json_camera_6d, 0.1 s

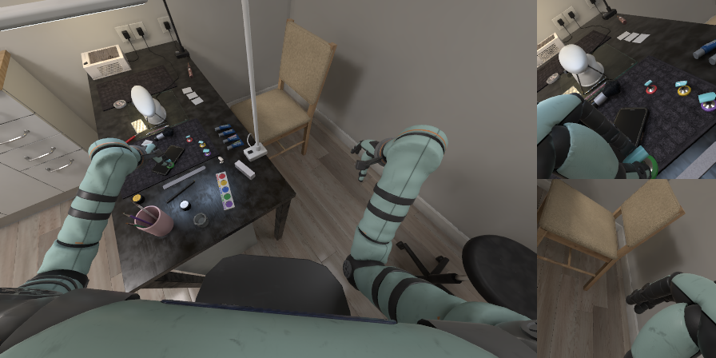R 263 -44 527, 1 52 86, 7 -85 51, 81, tips 13 -10 103, 18 89 104, 3 90 105. L -348 -59 616, 25 39 89, 45 76 -46, 0, tips 13 -28 105, 14 -44 106, 5 -36 58. Base. Head 4 53. Camera 621, -1 -51 -86
{"right": {"position": [0.263, -0.044, 0.527], "rotation": [-0.997, -0.058, 0.043, 0.072, -0.855, 0.514], "gripper": 0.081, "thumb": [0.013, -0.010, 0.103], "index": [0.018, 0.089, 0.104], "middle": [0.003, 0.090, 0.105]}, "left": {"position": [-0.348, -0.059, 0.616], "rotation": [0.858, -0.514, -0.011, 0.451, 0.762, -0.465], "gripper": 0.000, "thumb": [0.013, -0.028, 0.105], "index": [0.014, -0.044, 0.106], "middle": [0.005, -0.036, 0.058]}, "base": [0.000, 0.000, 0.000], "head": [0.073, 0.922]}

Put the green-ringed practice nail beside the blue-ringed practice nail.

{"right": {"position": [0.263, -0.044, 0.527], "rotation": [-0.997, -0.059, 0.043, 0.072, -0.855, 0.513], "gripper": 0.081, "thumb": [0.013, -0.010, 0.103], "index": [0.018, 0.089, 0.104], "middle": [0.003, 0.090, 0.105]}, "left": {"position": [-0.395, -0.049, 0.640], "rotation": [0.861, -0.509, -0.010, 0.448, 0.766, -0.462], "gripper": 0.000, "thumb": [0.014, -0.032, 0.104], "index": [0.014, -0.041, 0.105], "middle": [0.005, -0.036, 0.058]}, "base": [0.000, 0.000, 0.000], "head": [0.073, 0.922]}
